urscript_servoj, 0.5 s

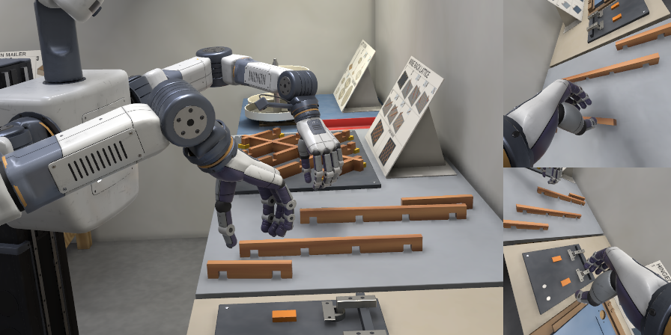R joints 100 69 -81 108 -71 70 164, 501 -261 224, 0 0 -100, 57 82 0, 50, tips 15 14 125, 21 79 126, 4 79 125, -12 80 122, -27 82 109. L joints 117 81 -118 119 100 -55 -12, 454 305 108, -6 4 -100, -69 72 7, 27, tips 15 -26 125, 21 -68 125, 4 -68 125, -13 -68 122, -27 -71 110. Torso joints 651. Base. Camera 806 -1104 598, -32 90 -30, 95 31 -6
servoj([1.7448, 1.2125, -1.4223, 1.8771, -1.2376, 1.2239, 2.8604]) # right
rq_move(122) # right
set_thumb([0.015, 0.014, 0.125]) # right
set_index([0.021, 0.079, 0.126]) # right
set_middle([0.004, 0.079, 0.125]) # right
set_ring([-0.012, 0.080, 0.122]) # right
set_little([-0.027, 0.082, 0.109]) # right
servoj([2.0403, 1.4170, -2.0570, 2.0753, 1.7488, -0.9547, -0.2037]) # left
rq_move(183) # left
set_thumb([0.015, -0.026, 0.125]) # left
set_index([0.021, -0.068, 0.125]) # left
set_middle([0.004, -0.068, 0.125]) # left
set_ring([-0.013, -0.068, 0.122]) # left
set_little([-0.027, -0.071, 0.110]) # left
set_torso([0.651])
set_base([0.000, 0.000, 0.0000])

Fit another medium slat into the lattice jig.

servoj([1.7458, 1.2129, -1.4216, 1.8787, -1.2373, 1.2239, 2.8624]) # right
rq_move(121) # right
set_middle([0.004, 0.080, 0.125]) # right
set_ring([-0.013, 0.081, 0.122]) # right
servoj([1.8861, 0.9791, -1.9919, 1.8781, 2.0052, -0.8428, -0.5539]) # left
set_ring([-0.013, -0.069, 0.122]) # left
set_little([-0.027, -0.070, 0.110]) # left
set_base([0.000, 0.000, 0.0001])
